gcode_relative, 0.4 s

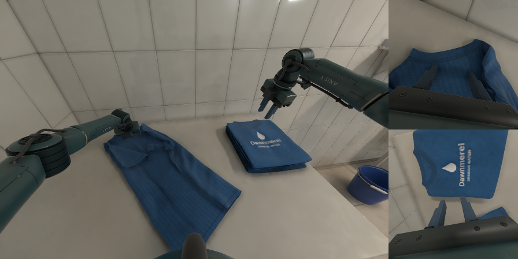R 618 -288 1025, 24 8 -97, -92 -30 -25, 34. L 726 350 818, 50 17 -85, 32 -95 0, 70. Base. Head 0 36. Camera 116 0 1302, 81 0 -59, 0 -100 0

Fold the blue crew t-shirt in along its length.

T2 G91 G1 X-8.8 Y-0.6 Z24.4 A-0.7 B1.3 C-0.1 S70.3
